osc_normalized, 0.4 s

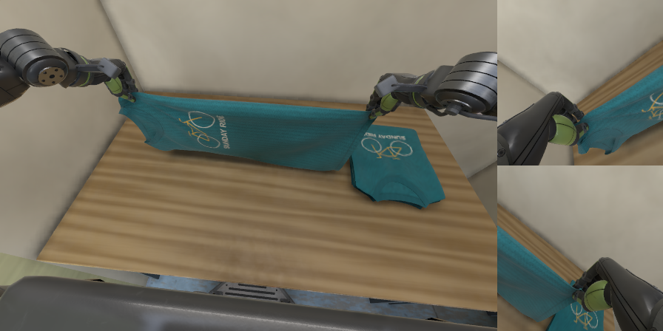R 526 -259 292, 21 0 -98, 98 6 21, 0, tips 15 39 124, 22 52 126, 2 48 124, -12 47 122, -28 49 110. L 528 365 290, 20 1 -98, -98 0 -20, 0, tips 20 -43 123, 22 -58 127, 1 -51 125, -13 -47 121, -28 -49 109. Base. Head 6 54. Camera 96 8 628, 58 6 -81, 10 -100 0

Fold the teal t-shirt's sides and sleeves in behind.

[0.162, 0.006, 0.003, 0.000, 0.000, 0.000, 1.00, 0.000, 0.000, 0.000, 0.000, 0.000, 0.000, 0.000, 0.000, 0.000, 0.000, 0.000, 0.000, 0.000, 0.000, 0.000, 0.160, 0.001, 0.001, 0.000, 0.000, 0.000, 1.00, 0.000, 0.000, 0.000, 0.000, 0.000, 0.000, 0.000, 0.000, 0.000, 0.000, 0.000, 0.000, 0.000, 0.000, 0.000, -0.163, 0.000, 0.001, 0.000, 0.000]
